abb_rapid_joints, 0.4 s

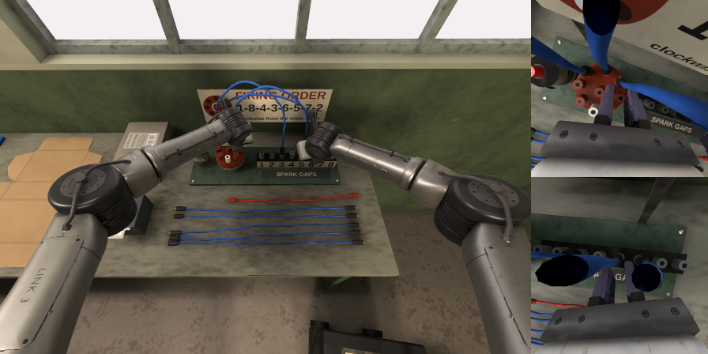R joints 77 24 -97 69 63 -52 40, 703 -137 106, 47 10 -88, 26 -96 3, 19. L joints 78 13 -93 59 56 -64 65, 729 94 137, 49 8 -87, 18 -98 0, 19. Torso joints 395. Base. Head 0 58. Camera 229 0 709, 53 0 -85, 0 -100 0
T_ROB_R: MoveAbsJ [77.0,24.4,-97.0,69.2,63.0,-51.6,40.2], vmax, fine, tool0;
T_ROB_R: g_MoveTo 18.9;
T_ROB_L: MoveAbsJ [78.0,13.2,-93.1,58.7,55.9,-64.2,65.5], vmax, fine, tool0;
T_ROB_L: g_MoveTo 18.9;
Set_torso [394.5];
Set_base [0.0,0.0,0.0];
Set_head [-0.1,57.9];

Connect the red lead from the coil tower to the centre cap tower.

T_ROB_R: MoveAbsJ [82.0,30.5,-99.3,82.4,67.5,-64.0,32.2], vmax, fine, tool0;
T_ROB_L: MoveAbsJ [81.3,17.0,-93.7,71.7,62.7,-76.6,55.7], vmax, fine, tool0;
Set_base [-0.1,0.1,0.0];
